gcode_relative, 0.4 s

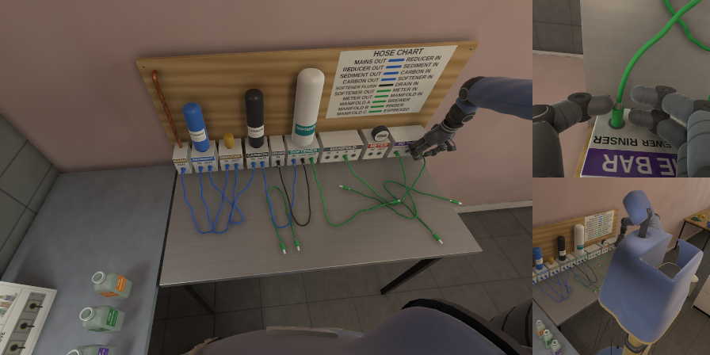R 775 -833 92, 12 0 -99, 2 100 0, 18, tips 0 -21 159, 15 20 160, -15 20 160. Base. Head -9 51. Camera 132 -23 890, 62 -9 -78, -16 -99 -1

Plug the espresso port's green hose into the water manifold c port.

G91 G1 X-4.1 Y-0.4 Z9.6 A0.0 B0.0 C0.0 S24.7
M100 (thumb) 0.0 -1.0 0.0
M100 (index) 0.0 0.3 0.0
M100 (middle) 0.0 1.5 0.1
